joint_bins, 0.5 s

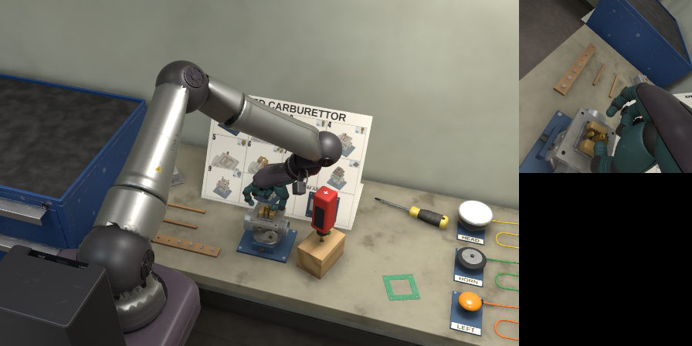R joints -3 71 -49 80 -102 -93 23, 519 -108 123, 1 7 -100, -1 100 7, 20, tips 17 29 113, 15 84 119, 6 43 74, -10 40 64, -21 39 58. Torso joints 807. Base. Camera -446 -398 1097, 72 23 -65, 30 -95 0

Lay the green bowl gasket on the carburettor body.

135 117 115 181 137 133 107 125 126 128 129 128 124 129 128 128 128 128 128 129 128 128 128 129 128 128 128
